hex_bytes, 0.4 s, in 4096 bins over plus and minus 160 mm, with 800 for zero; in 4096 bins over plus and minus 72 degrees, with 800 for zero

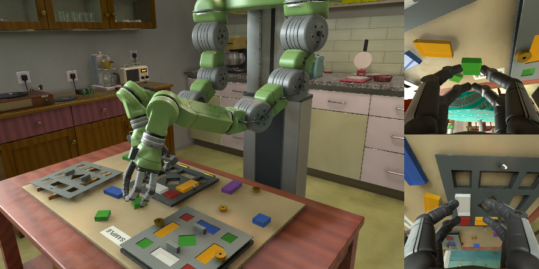R -162 413 924, 25 94 -21, 63 0 78, 46, tips 18 -31 147, 18 31 147, -18 30 146, -18 -30 146. L -196 407 744, -36 91 -20, 49 0 -87, 30, tips 18 22 146, 18 -24 147, -18 -7 142, -18 7 141. Base. Camera 480, -1 30 95, 100 3 0

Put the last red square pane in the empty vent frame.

C2AA7C68A7CC83C757A3580080080080080080080080C7FD8007F47FDCB86305DC7A0803731E21800800800800800800800800800800800800800800800
